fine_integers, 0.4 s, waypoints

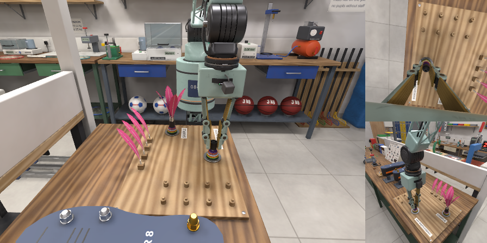R 856 16 69, 0 0 -100, -1 -100 0, 23. Camera 1383 -77 411, -89 -1 -46, -2 100 0
85603,1609,6892,31380,-215,-48,2257

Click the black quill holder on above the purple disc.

85648,1618,5568,31460,-214,18,1219
